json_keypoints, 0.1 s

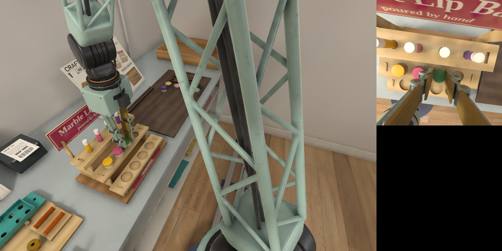R 565 59 921, 0 0 -100, 50 -87 0, 31. Base. Head -38 44. Camera 45 160 1443, 57 -44 -70, -61 -79 0
{"arm": {"points": [565.0, 58.8, 1040.5, 552.2, 81.0, 920.5, 577.7, 36.3, 920.5]}, "base": [0.0, 0.0, 0.000], "head": [-0.661, 0.769]}

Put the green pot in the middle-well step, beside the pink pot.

{"arm": {"points": [564.7, 58.8, 1037.8, 554.2, 76.8, 917.7, 575.0, 40.4, 917.8]}, "base": [0.0, -0.1, 0.000]}
